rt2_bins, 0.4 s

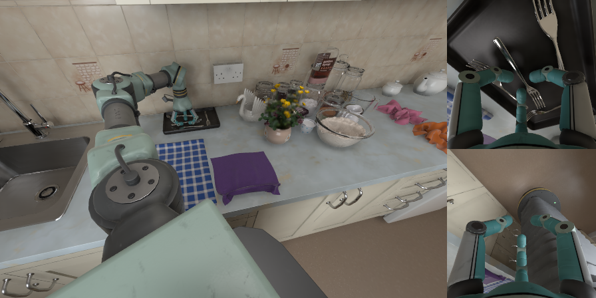R 356 -171 1020, 0 0 -100, -100 0 0, 37, tips 0 -26 147, 23 13 146, -24 14 147. L 305 732 920, 0 0 -100, 41 91 0, 30, tips 0 23 132, 20 -11 133, -20 -12 133. Base. Head 55 45. Camera 71 69 1413, 40 58 -71, 82 -57 0

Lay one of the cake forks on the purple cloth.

0 128 128 128 128 128 128 188 128 128 128 128 128 128 128 128 128 128 128 124 128 128 128 201 128 128 128 128 128 128 128 128 128 128 128 128 128 128
